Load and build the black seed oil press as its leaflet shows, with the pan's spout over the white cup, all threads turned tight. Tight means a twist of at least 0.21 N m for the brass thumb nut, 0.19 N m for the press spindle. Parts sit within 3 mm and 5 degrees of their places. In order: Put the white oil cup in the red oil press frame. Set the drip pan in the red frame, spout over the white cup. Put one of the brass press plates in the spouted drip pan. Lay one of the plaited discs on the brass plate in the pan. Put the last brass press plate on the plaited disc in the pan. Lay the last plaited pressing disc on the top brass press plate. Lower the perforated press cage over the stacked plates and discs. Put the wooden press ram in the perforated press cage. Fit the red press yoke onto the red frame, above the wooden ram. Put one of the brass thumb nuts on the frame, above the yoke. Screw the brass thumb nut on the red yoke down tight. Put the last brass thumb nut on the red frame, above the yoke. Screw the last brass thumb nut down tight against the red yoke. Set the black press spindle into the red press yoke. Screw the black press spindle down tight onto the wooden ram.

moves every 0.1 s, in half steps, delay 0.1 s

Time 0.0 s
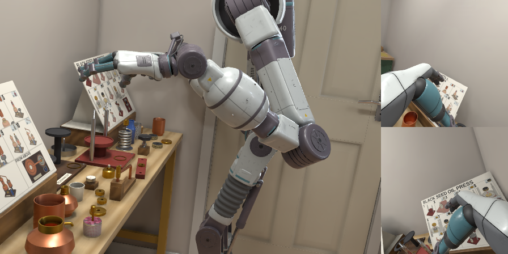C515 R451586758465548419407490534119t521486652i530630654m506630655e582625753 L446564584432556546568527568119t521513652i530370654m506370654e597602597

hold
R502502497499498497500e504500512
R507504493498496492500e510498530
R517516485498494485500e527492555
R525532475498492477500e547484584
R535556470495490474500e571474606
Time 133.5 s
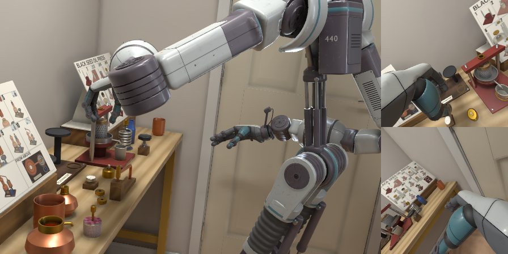C515 R547643722419541458461516591119t521486652i530630654m506630654e693603654 L438607637499600500599501484038t522471653i534412655m509413654e477554520

L521538402
L520540404
L519544406501498498500
L519552408
L519558413
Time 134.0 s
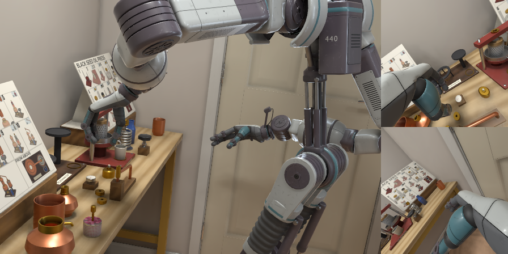C515 R547643722419541458461516591119t521486652i530630654m506630654e693604654 L443618611499600500599501485038t522471653i534412655m509413654e479518503

L519566417
L515576427
L512584439
L508586458
L506580475
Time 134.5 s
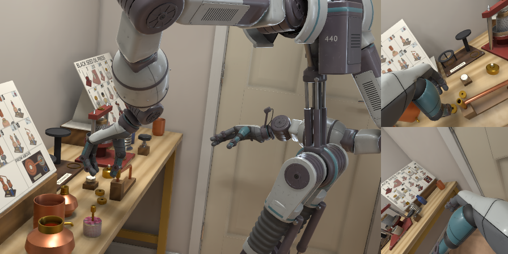C515 R547643722419541458461516591119t521486652i530630654m506630654e693604654 L447638592500600500599500485038t522471653i534412655m509413654e479505503

L504562490
L501542498
L499522502
hold
L500500500
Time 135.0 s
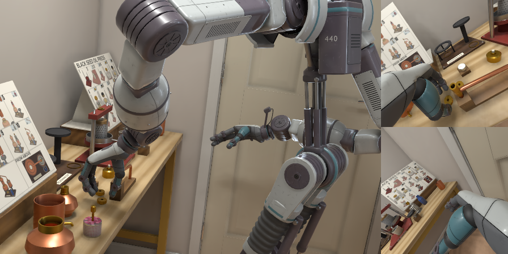C515 R547643722419541458461516591119t521486652i530630654m506630654e693604654 L448651590500600500599500485038t522471653i534412655m509413654e482519501

hold
hold
hold
L500512500
L500522500
L500528500
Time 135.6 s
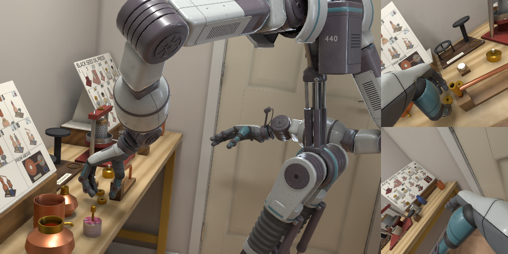C515 R547643722419541458461516591119t521486652i530630654m506630654e693604654 L448652590500600500599500485038t522471653i534412655m509413654e482520501

L497526501
L498516499
L498506499
hold
Li500501500m500502500
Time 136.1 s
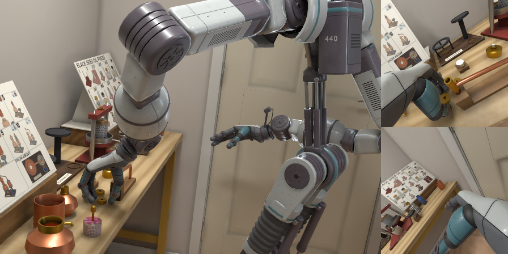C515 R547643722419541459461516591119t521486652i530630654m506630654e693604654 L447657590500600500599500485038t522471653i534412655m509413654e484525500

Lt500497500i500505500m500505500
hold
Lt500497500i500505500m500505500
Lt500497500i500505500m500505500
Li500505500m500505500
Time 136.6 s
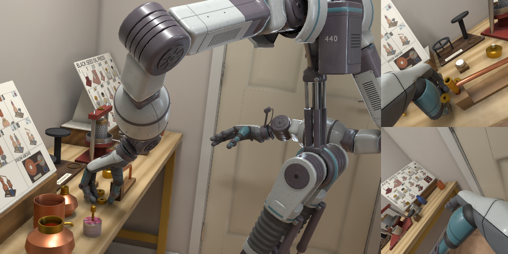C515 R547643722419541458461516591119t521486652i530630654m506630654e693604654 L447657590500600500599500485029t522468653i534418655m509418654e484526500

Lt500497500i500505500m500505500
Lt500497500i500505500m500505500
Lt499497500i500505500m501500500
Lt499502500i500505500m500499500
Lt500497499i500501499m500502499
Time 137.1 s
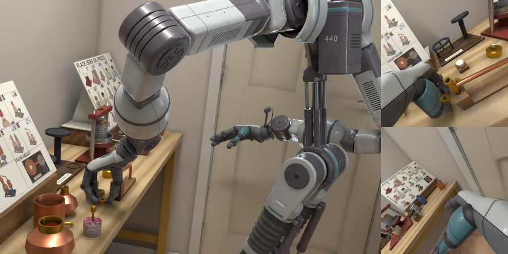C515 R547643722419541458461516591119t521486652i530630654m506630654e693604654 L447656590500600500599500485022t521466653i534425655m509423655e484525500

Lt501492498i499502498m499506498
L500500500i499501499m500505499
hold
Lt501492499i499503500
Li499504499m500504498
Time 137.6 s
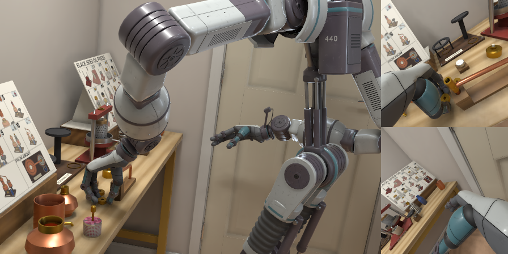C515 R547643722419541458461516591119t521486652i530630654m506630654e693604654 L447656590500600500599500485021t522465653i534424655m509424655e484525500

Lm499505498
L500498500t500492498i500505498
L500488500t500491498
L499476502
L497452508i499504499
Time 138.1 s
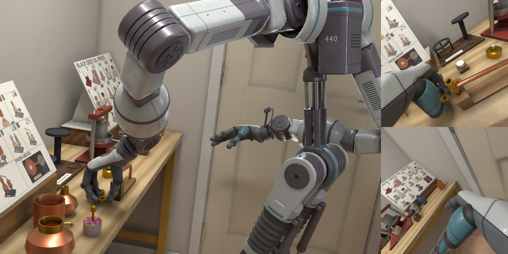C515 R547643722419541459461516591119t521486652i530630654m506630654e693604654 L447655590500600500599500485020t522465653i534425654m508424655e484524500

L494432520
L486418538t501490498
L482416555t501489498i499505499m500505498
L477420571t501489497
L475428581t500489497
